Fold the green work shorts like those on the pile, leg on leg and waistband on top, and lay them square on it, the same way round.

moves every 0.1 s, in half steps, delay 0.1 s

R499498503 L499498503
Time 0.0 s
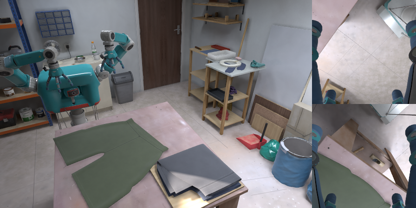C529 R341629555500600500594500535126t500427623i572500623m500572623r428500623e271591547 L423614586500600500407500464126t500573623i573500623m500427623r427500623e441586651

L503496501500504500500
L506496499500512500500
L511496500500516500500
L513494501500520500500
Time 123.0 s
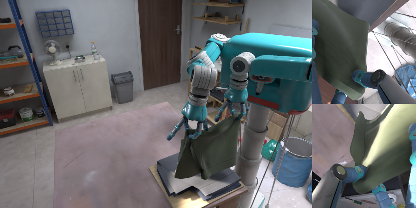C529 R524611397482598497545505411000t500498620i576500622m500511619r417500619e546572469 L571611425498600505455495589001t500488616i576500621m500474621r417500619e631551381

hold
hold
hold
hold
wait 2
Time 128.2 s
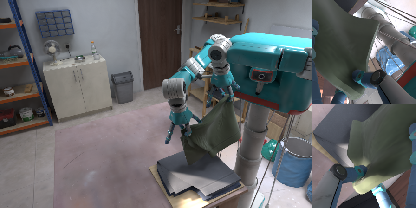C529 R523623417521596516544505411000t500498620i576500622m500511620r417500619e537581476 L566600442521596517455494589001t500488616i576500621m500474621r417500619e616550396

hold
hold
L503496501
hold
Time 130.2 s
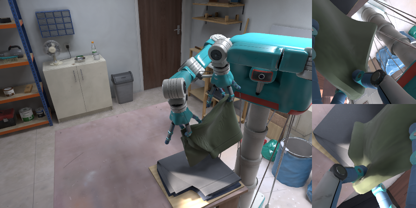C529 R523623416521596516544505411000t500498620i576500622m500511620r417500619e537581475 L566600442521596517455494589001t500488616i576500621m500474621r417500619e616550396

B500500507
B500500521
B499500539
B498501549
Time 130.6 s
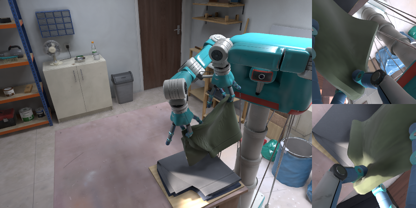C529 R526623413521596517548505412000t500498620i576500622m500511620r417500619e538581470 L567600440520596518452494588001t500488616i576500621m500474621r417500619e622550396

R504498500 B498503548
L503496501499500498500 B499505536
R498498501 B500507518
hold
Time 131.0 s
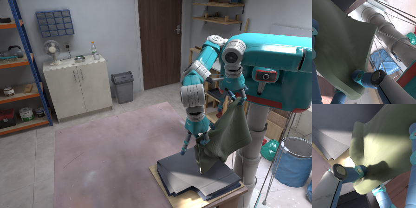C529 R536623402518596519557505418000t500498620i576500622m500511619r417500619e540581462 L574600434518596520443494582001t500488616i576500621m500474621r417500619e630550396

R498496505 L501494506
hold
hold
hold
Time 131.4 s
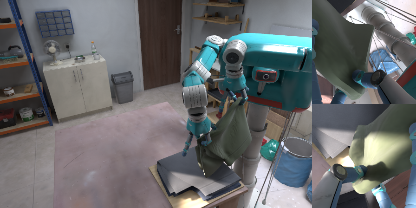C529 R536623402518596519558505419000t500498620i576500622m500511619r417500619e540581462 L575600434519596520442495581001t500488616i576500621m500474621r417500619e631550397

R500498500 L500498500 B500500500
hold
hold
hold
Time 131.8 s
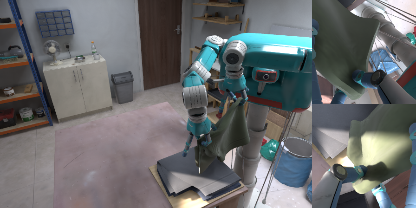C529 R537623402518596519558505419000t500498620i576500622m500511619r417500619e541581463 L575600434519596520442495581001t500488616i576500621m500474621r417500619e632550397

R498500501 L497496499500500500500
R498498501
hold
hold
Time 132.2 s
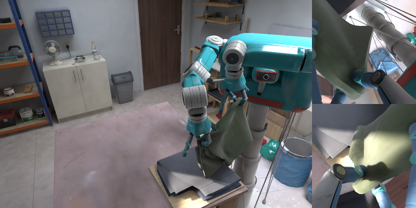C529 R536623402518596519558505419000t500498620i576500622m500511619r417500619e540581462 L574600434519596520442495581001t500488616i576500621m500474621r417500619e631550397

L503496503
hold
hold
hold
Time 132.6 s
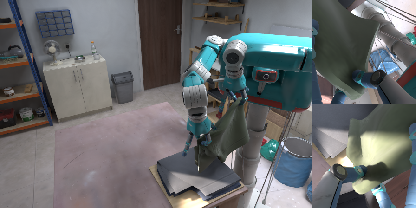C529 R536623402518596519558505419000t500498620i576500622m500511619r417500619e540581462 L574600434519596520442495581001t500488616i576500621m500474621r417500619e631550397

R502496504
hold
hold
hold
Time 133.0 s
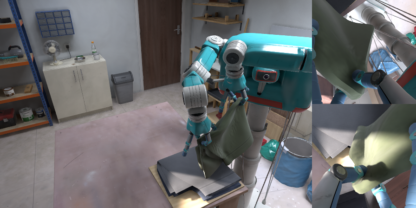C529 R536623402518596519558505419000t500498620i576500622m500511619r417500619e540581462 L574600434519596520442495581001t500488616i576500621m500474621r417500619e631550397

hold
hold
R503496501
L503496501
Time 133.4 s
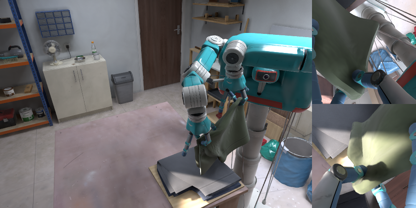C529 R536623402518596519558505419000t500498620i576500622m500511619r417500619e540581462 L574600434519596520442495581001t500488616i576500621m500474621r417500619e631550397

hold
R503498501
hold
hold
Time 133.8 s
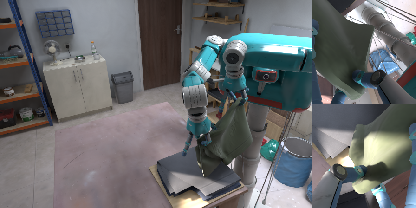C529 R536623402518596519558505419000t500498620i576500622m500511619r417500619e540581462 L574600434519596520442495581001t500488616i576500621m500474621r417500619e631550397

hold
hold
hold
hold
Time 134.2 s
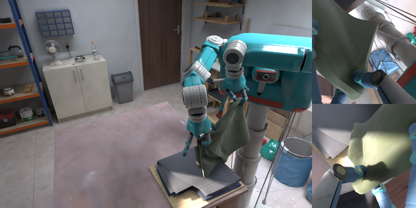C529 R536623402518596519558505419000t500498620i576500622m500511619r417500619e540581462 L574600434519596520442495581001t500488616i576500621m500474621r417500619e631550397

hold
hold
R499492492495502502500 L502500490496502502500
R494490483488506508500 L504504479491504504500
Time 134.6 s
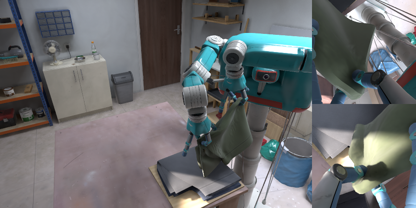C529 R536623402518596519558505419000t500498620i576500622m500511619r417500619e540581462 L574600434519596519442495582001t500488616i576500621m500474621r417500619e632550396

R491486475485508511500 L503506468487506506500
R491486471483508512500 L501506464485508507500
R490484469480508514500 L502508460485508507500
R490484467479508516500 L503510457483508506500
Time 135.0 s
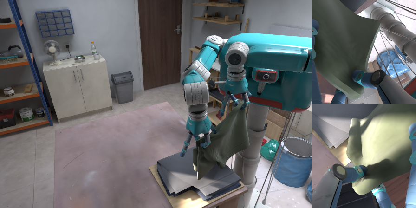C529 R534621396513599509554501416000t500498620i576500622m500511619r417500619e540580462 L574602427516598511446499584001t500488616i576500621m500474621r417500619e633549395

R489484466481510515500 L504512456483508506500
R491484465480510514500 L504510456484508507500
R491486467480508514500 L503510459484508507500
R491486471482508513500 L502508462485508507500
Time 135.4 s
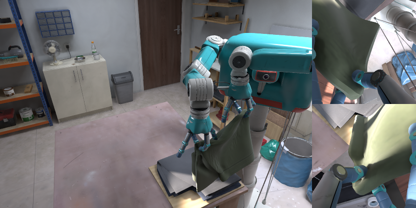C529 R531618387501600492548492412000t500498620i576500622m500511619r417500619e540580462 L575605416511599497452508587001t500488615i576500621m500473621r417500619e637549392

R491486475483508512500 L501508469487508506500
R493488479486506508500 L502506475489506505500
R497492488492504506500 L502502486493502503500
hold
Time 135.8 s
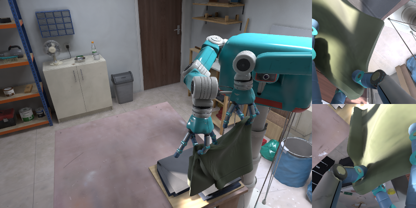C529 R529616382493598481544486411000t500498620i576500622m500511619r417500619e540580462 L575608409506599488456513589001t500487615i576500621m500473621r417500619e639549390

R501496502498500501500
hold
hold
hold
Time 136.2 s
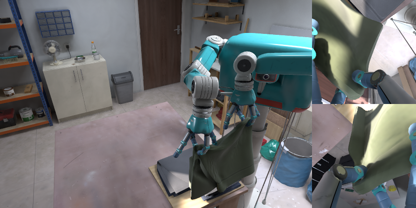C529 R529616381492598481544486411000t500498620i576500622m500511619r417500619e540580462 L575608409506599488456514589001t500487615i576500621m500473621r417500619e639549390

R502502504 L503500501
R502516504e504520498 L503514501e502524499
R501532502e507538497 L502530504e499544498
R503546501e507548497 L502544504e499556498
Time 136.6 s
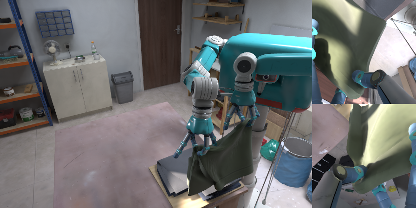C529 R529619382492598481544486411000t500498620i576500622m500511619r417500619e540584462 L575611409506599488456514589001t500487615i576500621m500473621r417500619e639553390

R503540501e505544498 L501540502e499546498
R501532502e504536498 L503532501e502538499
R501528502e504534498 L502526504e500536500
R501526502e502534499 L502526504e500536500
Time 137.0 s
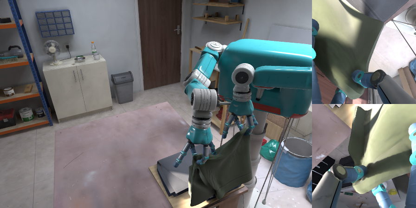C529 R529628381492598481544486411000t500498620i576500622m500511619r417500619e541593462 L575620408506599488456514589001t500487615i576500621m500473621r417500619e639563389

R501530502e502536499 L501528502e500538500
R501528502e502536499 L503528501e500536500
R502528504e501538497 L503528501e502538499
R502518504e503532497 L502518504e503534501
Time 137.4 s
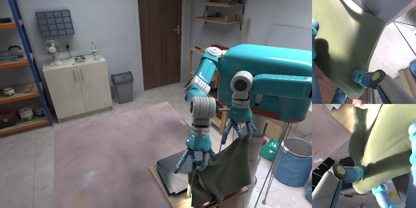C529 R529634381492598481544486411000t500498620i576500622m500511619r417500619e542599462 L575626408506599488456514589001t500487615i576500621m500473621r417500619e639569389

Re503518497 Le500520500
hold
R503496501
hold
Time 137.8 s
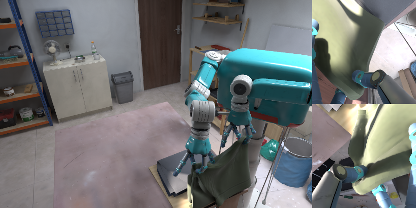C529 R529637381492598481544486411000t500498620i576500622m500511619r417500619e542603462 L575628409506599488456514589001t500487615i576500621m500473621r417500619e639573389

L503498501
hold
hold
hold
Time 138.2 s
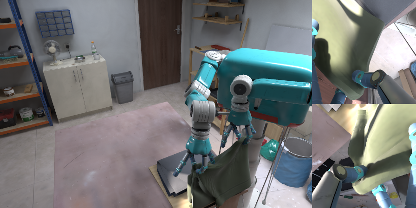C529 R529637381492598481544486411000t500498620i576500622m500511619r417500619e542603462 L575628408506599488456514589001t500487615i576500621m500473621r417500619e639573389

hold
hold
hold
hold
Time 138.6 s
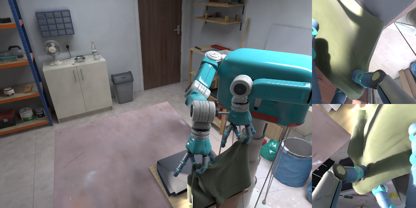C529 R529637381492598481544486411000t500498620i576500622m500511619r417500619e542603462 L575628409506599488456514589001t500487615i576500621m500473621r417500619e639573389

hold
hold
hold
hold
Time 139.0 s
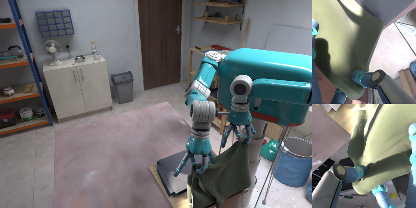C529 R529637381492598481544486411000t500498620i576500622m500511619r417500619e542603462 L575628409506599488456514589001t500487615i576500621m500473621r417500619e639573389

hold
hold
hold
hold
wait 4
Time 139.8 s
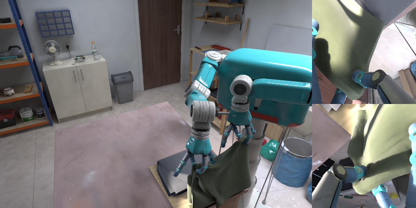C529 R529637381492598481544486411000t500498620i576500622m500511619r417500619e542603462 L575628409506599488456514589001t500487615i576500621m500473621r417500619e639573389

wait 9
R498502510502500499500 L500502511
R496508520501500497500 L497510519
R494510525501500497500 L497516523
R494512525503500497500 L496518526
R494512525502500495500 L497518528500502500500
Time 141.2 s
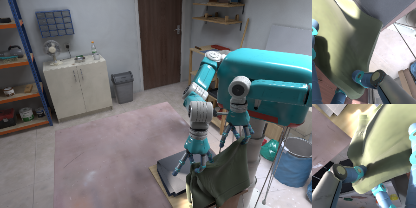C529 R528639384494598481544486411000t500498620i576500622m500511619r417500619e540607464 L574631411506599488456514589001t500487615i576500621m500473621r417500619e637574390

R493512527502500495500 L496520530
R491512533502500495500 L495522533
R491512533503500497500 L493522534
R493512534503500497500 L493524534
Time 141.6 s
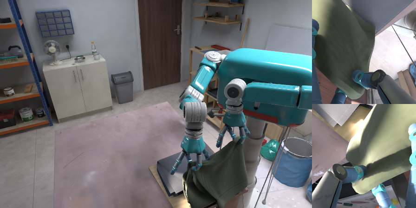C529 R526642390497599483544486411000t500498620i576500622m500511619r417500619e536613467 L573636417506599488456514589001t500487615i576500621m500473621r417500619e634577392

R493512534502500495500 L493524534
R490512535502500495500 L492526536
R489512534 L492526536
R489514534501498497500 L491526535497500499500
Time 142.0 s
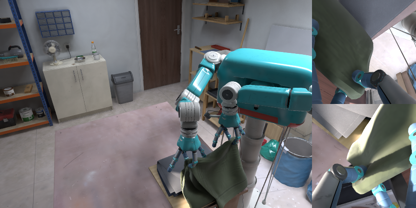C529 R524646398501599485544486411000t500498620i576500622m500511619r417500619e532621474 L571643425506599488456514589001t500487615i576500621m500473621r417500619e629581396

R489516534500498496500 L489526534
R489516534500500496500 L488526532
R488516532500500496500e480522529 L490524531497500499500
R489516529500500496500e475516531 L492522530
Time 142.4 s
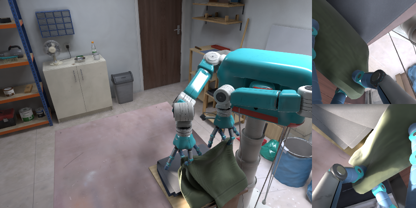C529 R522650404503599485544485411000t500498620i576500622m500511619r417500619e529625478 L569648431507599487456515589001t500487615i576500621m500473621r417500619e625584400

R490518526500500496500e471510533 L491522528
R492516526e473506532 L492520526498500501500
R491514524499500498500e475504531 L493518523
R492512521498500496500e479504527 L493516523497500499500
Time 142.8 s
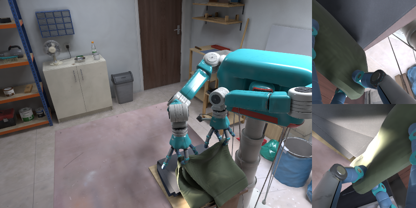C529 R519655410506599485544484412000t500498620i576500622m500511619r417500619e522628486 L566654437507599485457517589001t500487615i576500621m500473621r417500619e621587406

R493512519e484504523 L494514520
R494506511 L497508512
hold
R503496501
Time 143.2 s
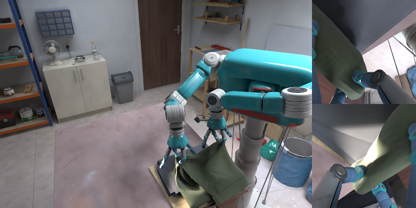C529 R518657413508599485544483412000t500498620i576500622m500511619r417500619e520628489 L565657440508598484457518588001t500487615i576500621m500473621r417500619e619589409

hold
hold
hold
hold
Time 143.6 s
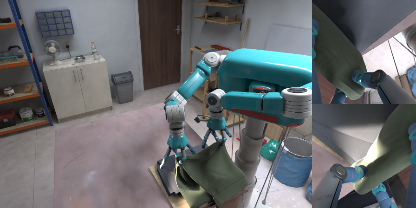C529 R518657413508599485544483412000t500498620i576500622m500511619r417500619e520629489 L565657440508598484457518588001t500487615i576500621m500473621r417500619e619589409

hold
hold
hold
hold
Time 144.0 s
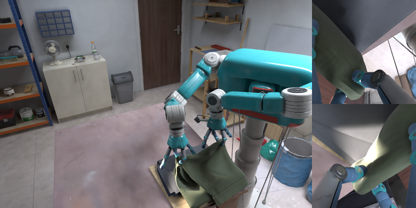C529 R518657413508599485544483412000t500498620i576500622m500511619r417500619e520629489 L565657440508598484457518588001t500487615i576500621m500473621r417500619e619589409

hold
hold
hold
hold
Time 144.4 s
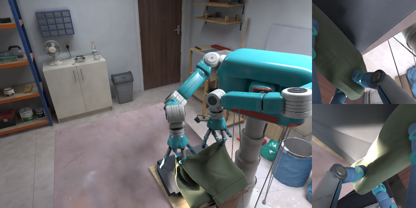C529 R518657413508599485544483412000t500498620i576500622m500511619r417500619e520629489 L565657440508598484457518588001t500487615i576500621m500473621r417500619e619589409

hold
hold
hold
hold
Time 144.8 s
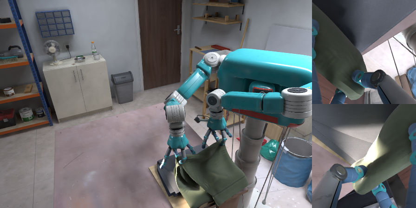C529 R518657413508599485544483412000t500498620i576500622m500511619r417500619e520629489 L565657440508598484457518588001t500487615i576500621m500473621r417500619e619589409

hold
hold
hold
hold
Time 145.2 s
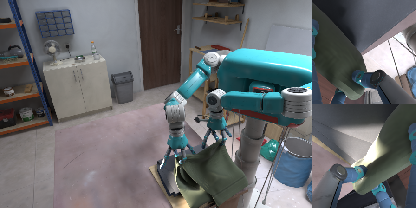C529 R518657413508599485544483412000t500498620i576500622m500511619r417500619e520629489 L565657440508598484457518588001t500487615i576500621m500473621r417500619e619589409

hold
hold
hold
B500500499
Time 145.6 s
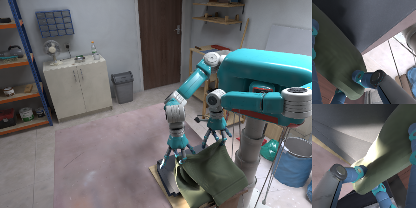C529 R518657413508599485544483412000t500498620i576500622m500511619r417500619e520629489 L565657440508598484457518588001t500487615i576500621m500473621r417500619e619589409

R502496499500498500500 L503496501 B500500498
R505496498 L504496500500498500500 B500500495
R507496497 L504496498 B501500491
R505496498 L504498500 B501500488
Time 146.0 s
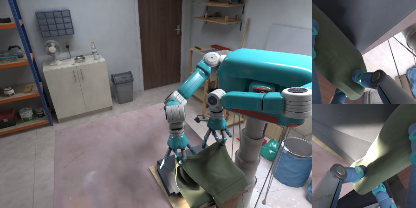C529 R518657413508599485544483412000t500498620i576500622m500511619r417500619e520628489 L565657440508598484456518588001t500487615i576500621m500473621r417500619e618589408

R507496497500498500500 L506498499500498500500 B501500485
R512496492500496500500 L508496499500496500500 B501499484
R516496486500496500500 L510496493500496500500 B501498483
R516496482500496500500 L513498490500494500500 B501498482
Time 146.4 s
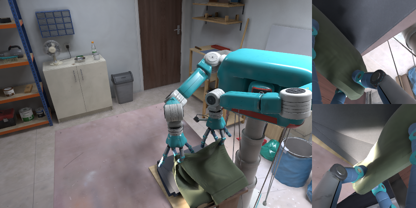C529 R517657415507599485542483411000t500498620i576500622m500511619r417500619e521628491 L564657442507598484458517589001t500487615i576500621m500473621r417500619e616589408

R519496478500494500500 L515498489500494500500 B501497480
R521496478500492500500 L515496489500494500500 B501496479
R522496475500492500500 L514496487500492500500 B501495478
R523498472500492500500 L515498484500492500500 B501494478
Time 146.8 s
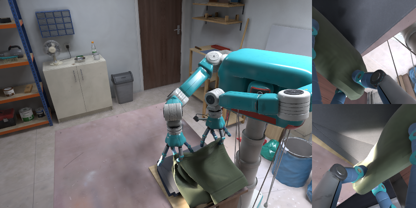C529 R516657416507599485541483410000t500498620i576500622m500511619r417500619e523626493 L564657442507598484460517590001t500487615i576500621m500473621r417500619e613588405

R526496471498492501500 L518498485500492500500 B501493477
R526496471498492501500 L517496484500490500500 B501492478
R527496468500492500500 L518496485499490498500 B501491478
R526496466500490500500 L519498483499490498500 B500490479
